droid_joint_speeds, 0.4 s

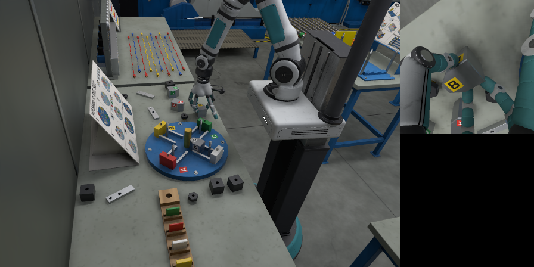R joints 37 25 135 0 20 -48, 346 -215 48, 0 0 -100, 98 20 0, 44, tips 0 -33 147, 111 -36 131, 16 23 146, -16 23 147, -112 -36 130. Torso joints 748. Base. Camera 602 956 835, -17 -76 -62, -98 16 8

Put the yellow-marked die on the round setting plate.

[-0.01, -0.18, 0.03, 0.00, 0.15, 0.08, 0.85, 0.000, 0.043, -0.027, -0.023, 0.008, 0.019, -0.021, -0.034, -0.022, 0.018, -0.034, -0.024, 0.022, 0.008, 0.018, 0.000, 0.000, 0.000, 0.000]
